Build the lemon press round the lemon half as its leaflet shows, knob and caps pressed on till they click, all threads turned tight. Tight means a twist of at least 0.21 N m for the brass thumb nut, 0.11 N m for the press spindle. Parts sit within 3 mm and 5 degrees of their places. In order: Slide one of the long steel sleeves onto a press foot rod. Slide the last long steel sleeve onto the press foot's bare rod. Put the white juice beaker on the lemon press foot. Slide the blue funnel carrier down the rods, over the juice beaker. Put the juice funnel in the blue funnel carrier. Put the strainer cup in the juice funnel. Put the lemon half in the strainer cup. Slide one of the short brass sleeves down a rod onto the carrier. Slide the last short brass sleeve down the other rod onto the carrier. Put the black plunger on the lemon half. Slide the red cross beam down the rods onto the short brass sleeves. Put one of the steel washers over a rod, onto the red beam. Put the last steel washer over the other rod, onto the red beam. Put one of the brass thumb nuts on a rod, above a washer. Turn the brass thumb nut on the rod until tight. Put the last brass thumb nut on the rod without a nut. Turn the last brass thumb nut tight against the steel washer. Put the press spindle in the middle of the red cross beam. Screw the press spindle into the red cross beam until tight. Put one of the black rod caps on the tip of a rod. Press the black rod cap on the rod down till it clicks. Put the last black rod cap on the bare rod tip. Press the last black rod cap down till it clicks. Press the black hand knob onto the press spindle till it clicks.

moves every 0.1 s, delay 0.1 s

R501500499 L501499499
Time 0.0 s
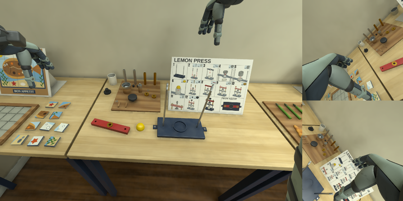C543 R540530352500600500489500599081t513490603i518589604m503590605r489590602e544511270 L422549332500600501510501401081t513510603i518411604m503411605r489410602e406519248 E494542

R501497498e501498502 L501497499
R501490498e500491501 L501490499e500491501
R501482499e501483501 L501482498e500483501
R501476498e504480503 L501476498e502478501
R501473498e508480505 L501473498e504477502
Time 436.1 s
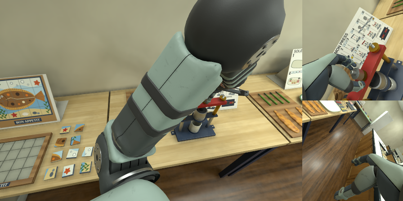C547 R611594222500600500600500500081t513492603i520586605m505588606r491534555e555510173 L562606356500600500514500401041t513488604i520434605m505434605r492466555e524517289 E565546

L499500500500449500500
L499500499500449500500
L498500498500450500500
L498500499500456501500
L499500499500463501500t500498500i500502500m501502500
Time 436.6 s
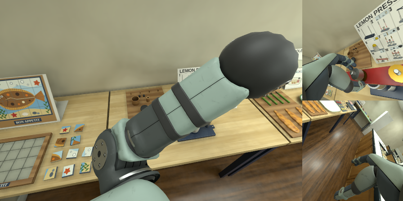C547 R611594222500600500600500500081t513492603i520586605m505588606r491534555e555510172 L562606355500600500585500447041t513488604i520434605m505434605r492466555e538532295 E565546

L499500498500473500500t500495500i500505500m501505500
L498500498500482500500
L497499499500490500500t500495500i500505500m500505500
L498499500500495500500t500496500i500505500m500505500
Lt500496500i500505500m500505500
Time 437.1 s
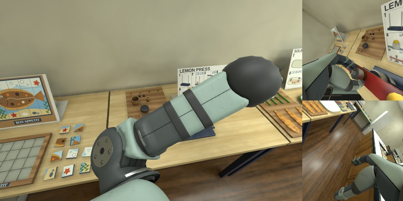C547 R611594222500600500600500500081t513492603i520586605m505588606r491534555e555510172 L562606355500600501599500484031t513483605i520440605m506439605r492466555e542539298 E565546

Lt500496500i500505500m500505500
Lt500496500i500505500m500505500
Lt500501500i500501500m500505500
Lt500495499i499502499m500502499
Lt501487496i499506498m499505497r500500498
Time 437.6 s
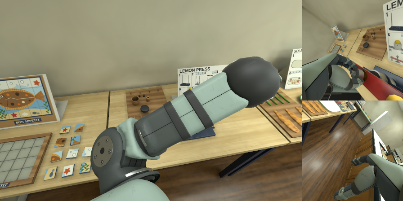C547 R611594222500600500600500500081t513492603i520586605m505588606r491534555e555510172 L562606355500600500599500484024t513481605i520444605m506445606r492466555e542539298 E565546

L499500499500501500500t501484496m499505497
L499500499500504500500r500500497
L498499499500509500500i499507498m500506498
L498499500500518500500r500500498
L498500500499528499500r500500498
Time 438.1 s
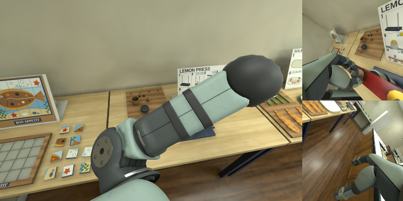C547 R611594222500600500600500500081t513492603i520586605m505588606r491534555e555510172 L562606355499600500595501469021t513479604i520444605m505445605r492466552e540536296 E565546

L498500500499539499500
L498499501500546500500t501486496r500500498e480472482
L498499501500548500500
L498500501500549499500t501483495i499508498m500507497r500500498
L499500501500549499500t501481494i499509497m500508497r500499498
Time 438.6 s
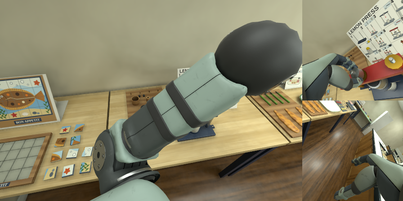C547 R611594222500600500600500500081t513492603i520586605m505588606r491534555e555510172 L562606356500600500530500404021t513478604i520444605m505445605r492466549e528521289 E565546

L499500501500549500500t500480494i499510497
L499500501500549500500t500481494
L499500501500550499500r500499499
L499500501499549499500
L499500501500549500500
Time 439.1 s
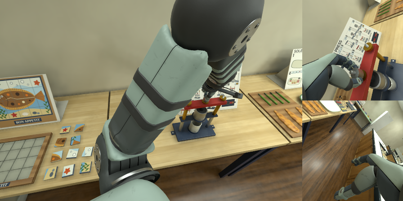C547 R611594222500600500600500500081t513492603i520586605m505588606r491534555e555510172 L562606356500600500447500415021t513478604i520445605m505445605r492464547e512511297 E565546

L500500500500550500500
L500500500500549500500
L500500500500549500500
L500499499500550500500
L500499499500550500500
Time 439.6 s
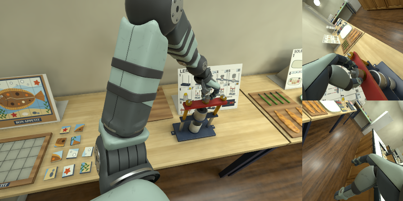C547 R611594222500600500600500500081t513492603i520586605m505588606r491534555e556510172 L563606355500600500400500503021t512478604i520445605m505445605r492464547e499515319 E565546

L501499499500550500500
L500499498500550500500
L500499498500550500500
L500500498500550500500
L500499497500548500500
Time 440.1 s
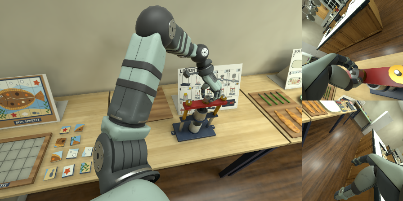C547 R611594222500600500600500500081t513492603i520586605m505588606r491534555e555510172 L563606355501600500445500584021t513478604i520445605m505445605r492464547e503532335 E565546

L500499497500542501500
L499499498500533501500
L499499498500522500500
L499499498500513500500
L499499498500506500500
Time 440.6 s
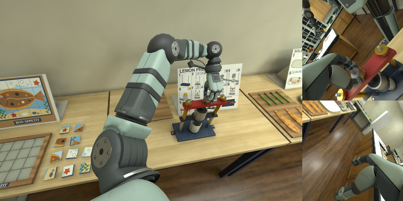C547 R611594222500600500600500500081t513492603i520586605m505588606r491534555e555510172 L563606355500600500489500599021t513478604i520444605m505445605r492464547e507546343 E565546

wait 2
Lt501486496i498508498m500507497
Lt500495499i499503499m500502499
L499499498501499500500t500501500i500499500m500499500
L499499498501496500500
L499499498500490500500t500501500i500499500m500499500
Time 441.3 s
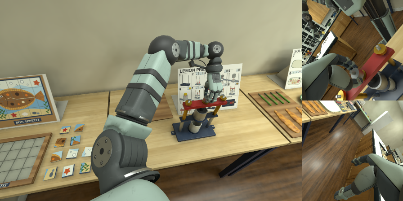C547 R611594222500600500600500500081t513492603i520586605m505588606r491534555e555510172 L563606355500600500487500599024t512480604i520443605m505443605r492464547e508546342 E565546

L499499499500482500500i500499500m500499500
L500500498500471500500t500502500i500497500m500497500
L500499498500462500500t501506500i500493500m500493500r500501502
L499498498500455500500t501508500i500492500m500491500r500501504
L499498499501451500500t500506500m500493500r500501504
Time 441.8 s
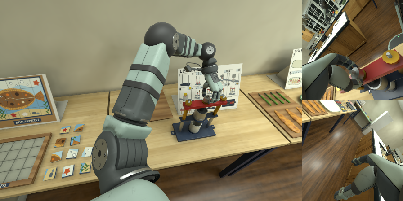C547 R611594222500600500600500500081t513492603i520586605m505588606r491534555e555510172 L563606355500600499432500574035t513485604i520437605m506437605r492465549e504531334 E565546

L499499500501450500500t500503500m500497500r500501505e488466471
L499499500501450500500r500501504
L499499500501450500500r500501504
L500499500501450499500
L500499499501450499500
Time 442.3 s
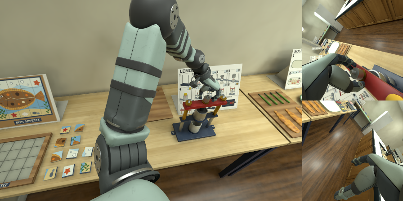C547 R611594222500600500600500500081t513492603i520586605m505588606r491534555e556510172 L563607356500600500401500485041t513488604i520434605m506434605r492466555e501515316 E565546

L499499498500450500500
L499499499500450500500
L500499499501450500500
L500500499500450500500
L499500499500450500500
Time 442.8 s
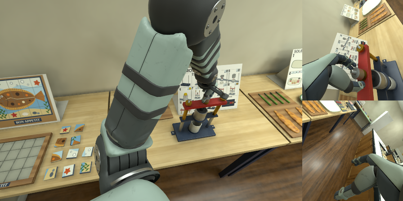C547 R611594222500600500600500500081t513492603i520586605m505588606r491534555e555510172 L562607356500600500447500415041t513488604i520434605m506434605r492466555e515512294 E565546

L499499499500450500500
L499499499500450500500
L499500499500449500500
L499500499501449500500
L499500499501450501500
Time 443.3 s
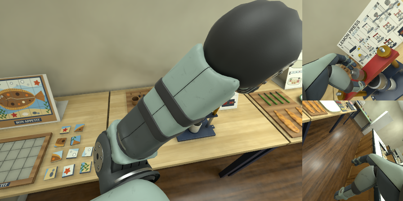C547 R611594222500600500600500500081t513492603i520586605m505588606r491534555e555510172 L562606356500600500540500409041t513488604i520434605m506434605r492466555e531522289 E565546

L498500499500451501500
L498500499500456500500
L498500499500463500500t500498500i500502500m500502500
L498500499500473500500t500495500i500505500m500505500
L498500499500482500500t500495500
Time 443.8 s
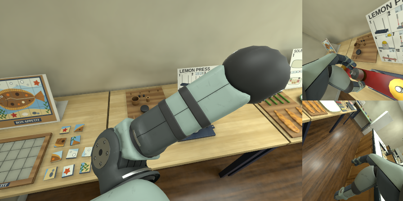C547 R611594222500600500600500500081t513492603i520586605m505588606r491534555e555510172 L562607355500600501595500468040t513487604i520435605m506435605r492466555e540536297 E565546

L498499499500490500500t500495500i500505500m500505500
L499500499499495500500t500496500i500505500m500505500
Lt500496500i500505500m500505500
Lt500496500i500505500m500505500
L498499500t500496500i500505500m500505500
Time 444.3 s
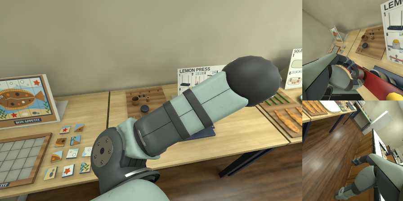C547 R611594222500600500600500500081t513492603i520586605m505588606r491534555e555510172 L562607355500600500598500482026t513481604i520442605m505443605r492466555e542539298 E565546

Lt500501500i499500500m500503500
Lt500493498i499503499m500503498r500500499
Lt501485496i499506498m499505497r500500498
Lt502479493i499509497m499508496
Lt502480494r500500497
L498499499500503500500i499509497m500509497
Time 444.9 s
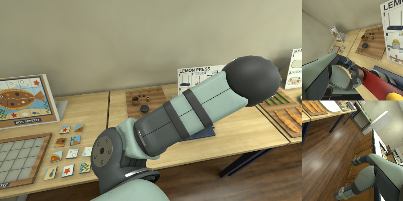C547 R611594222500600500600500500081t513492603i520586605m505588606r491534555e555510172 L562607355500600500598500481021t512478604i520444605m505445605r492466553e542539298 E565546

L498499499500506500500r500500498
L498499500500513500500r500500498
L498499500500523499500i498509498m500508497r500500498
L498499500500533499500
L498499501500542500500r500500498e483474482
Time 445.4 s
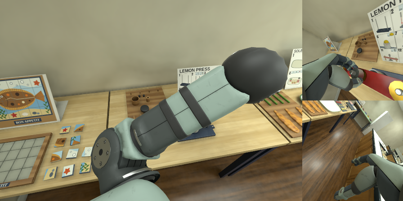C547 R611594222500600500600500500081t513492603i520586605m505588606r491534555e555510172 L562607355500600500585500448021t513479604i520445605m505446605r492466550e537531294 E565546

L498500501500547500500
L498500501500549499500
L499500501500550499500r500499499
L499500501500549500500
L499500501500549500500
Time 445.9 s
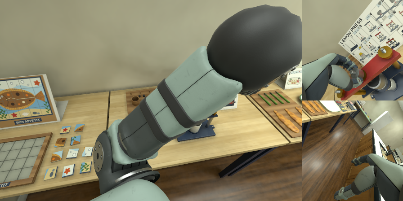C547 R611594222500600500600500500081t513492603i520586605m505588606r491534555e555510172 L562607356499600500499500400021t513479604i520444605m505446605r492465548e525517288 E565546

L499500501499549500500
L499500501499549500500t500481494r500499499
L500500500500549499500
L500500500500549499500
L500500500500549500500
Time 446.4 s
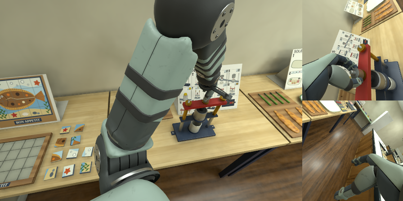C547 R611594222500600500600500500081t513492603i520586605m505588606r491534555e556510172 L563607356500600500424500434021t513478604i520445605m505446605r492464547e508511303 E565546

L500500500500549500500
L500500499500549500500
L500499499500549500500
L500499499500550500500
L500499499500550500500
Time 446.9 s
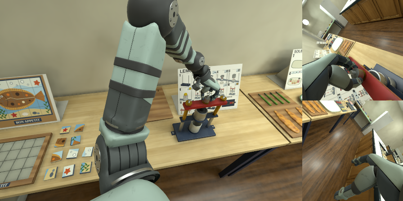C547 R611594222500600500600500500081t513492603i520586605m505588606r491534555e556510172 L563607355500600500405501532021t513478604i520445605m505446605r492464547e500520324 E565546

L500499498500550500500
L500500498501549501500
L500499497501549501500
L500499497500545501500
L499500498500538500500
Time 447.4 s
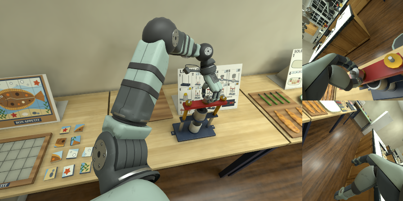C547 R611594222500600500600500500081t513492603i520586605m505588606r491534555e555510172 L563607355500600500460500591021t513478604i520445605m505446605r492464547e506539339 E565546

L499499498500528500500
L499499498500518501500
L499499498500510501500
hold
Lt500482495i499510497r500499500
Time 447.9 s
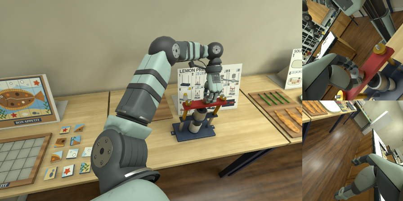C547 R611594222500600500600500500081t513492603i520586605m505588606r491534555e555510172 L563607355500600500490500600021t513478604i520444605m505445605r492464547e508547343 E565546

hold
hold
hold
hold
L499499497
hold
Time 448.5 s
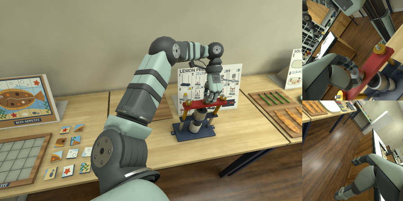C547 R611594222500600500600500500081t513492603i520586605m505588606r491534555e555510172 L563607355500600500490500599021t512479604i520445605m505446605r492464547e508547343 E565546

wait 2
Lt500486496i499507498m500506498
Lt500495499i500502499m500502499
L499498498500498500500t500501500i500499500m500499500
L499498498500496500500
L499499498501490500500i500499500m500499500
L499499498501482500500t500501500i500499500m500499500
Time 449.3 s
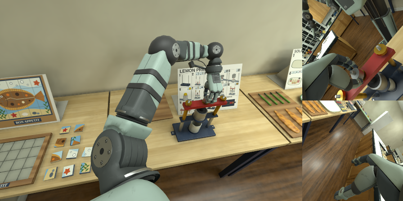C547 R611594222500600500600500500081t513492603i520586605m505588606r491534555e555510172 L563607355500600500482500598025t512481604i520443605m505444605r492464547e508545342 E565546

L499499497500472500500t500503500i500497500m500497500
L500499497500462500500t501506500i500493500m500493500r500501502
L500498499500455499500t501508500i500492500m500491500r500501504
L499498500501452499500t501506500r500501504
L499499500501450500500t500502500r500501505e489467471
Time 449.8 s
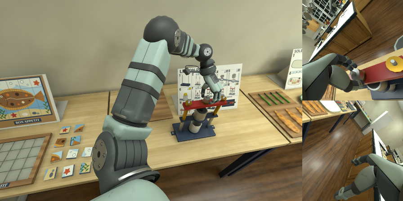C547 R611594222500600500600500500081t513492603i520586605m505588606r491534555e555510172 L563607355500600500420500560040t512488605i520435605m505435605r492465550e504527330 E565546

L499499500501450500500r500501504
L499499499501451500500t500499500r500501504
L499499499501451500500
L500499499501451500500
L500499499500450500500
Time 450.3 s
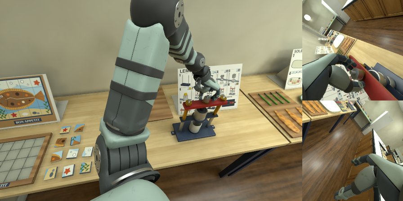C547 R611594222500600500600500500081t513492603i520586605m505588606r491534555e556510172 L563607355499600500405499469041t512488605i520434605m505434605r492466555e503513311 E565546

L499499499500450499500
L499499499501451500500
L499500499500451500500
L499500499500450500500
L499499499500450500500
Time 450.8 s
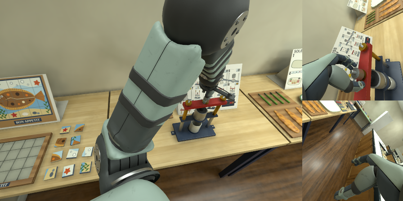C547 R611594222500600500600500500081t513492603i520586605m505588606r491534555e555510173 L562607356500600500461499408041t512488605i520434605m505434605r492466555e519514291 E565546

L499500499500450500500
L499500499501450500500
L499500499501450500500
L499500499500450500500
L499500499500451500500
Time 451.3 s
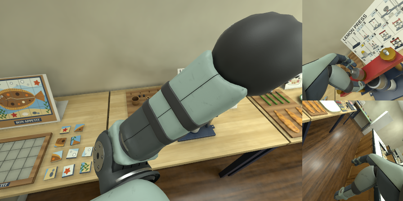C547 R611594222500600500600500500081t513492603i520586605m505588606r491534555e555510172 L562607355500600500562500421041t512488605i520434605m505434605r492466555e533525289 E565546

L498500500500456500500
L498500499500463500500t500498500i499502500m500502500
L498500499499473500500t500495500i499505500m500505500
L498499499499483500500
L498499499500490501500t500495500i500505500m500505500
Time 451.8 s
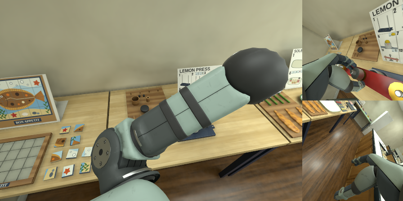C547 R611594222500600500600500500081t513492603i520586605m505588606r491534555e555510172 L562607355500600500595500470036t512485605i520437605m505437605r492466555e540536297 E565546

L498500499500495501500t500495500i500505500m500505500
L499500499m500505500
Lt500496500i500505500m500505500
Lt500495500i500505500m500505500
Lt500500499i501500500m500505500
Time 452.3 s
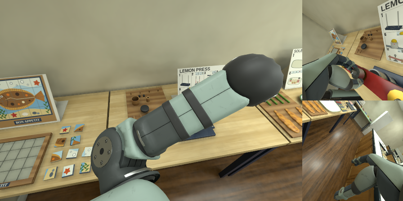C547 R611594222500600500600500500081t513492603i520586605m505588606r491534555e555510172 L562607355499600500597501477024t512480605i520443606m505445605r492466555e541537297 E565546

Li500499500m500505500
Lt501494499i500504499m500501499
L499500500t501485497i499508498m500504498r500500498
L499500501
Lt501485496i499507498m500506497r500500497
Lt502484496i499508498m500507497
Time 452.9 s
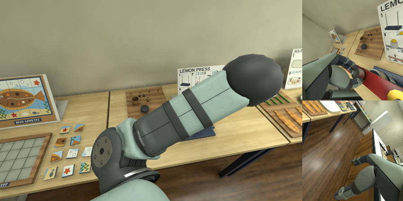C547 R611594222500600500600500500081t513492603i520586605m505588606r491534555e555510172 L562607355499600500597501477021t512479604i520444605m505446605r492466553e541538298 E565546

Lt502483496i499509498r500500498
Lt502482495m500507497r500500498
Lt503479494i498511497m500509497r500500498
Lr500500498
L498500501500502499500r500500498
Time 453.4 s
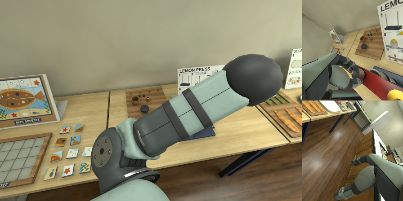C547 R611594222500600500600500500081t513492603i520586605m505588606r491534555e555510172 L562607355499600500597501477020t512478604i520445606m505446605r492466550e541538298 E565546

L498500501500506499500m499509496r500500498
L498500501500513500500
L499500501500523500500
L498500501500533500500r500499499
L498500502500542500500e484476481
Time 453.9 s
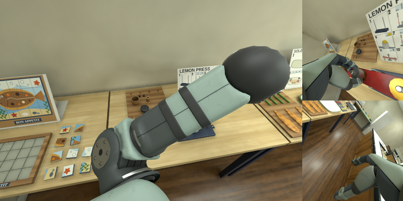C547 R611594222500600500600500500081t513492603i520586605m505588606r491534555e555510172 L562607355500600500583500445020t512479605i520445606m504447605r492466548e537530294 E565546

L499500502500547500500
L499500502500549499500
L499500502499549499500m500508497r499499499
L499500501499548500500
L500500501500548500500
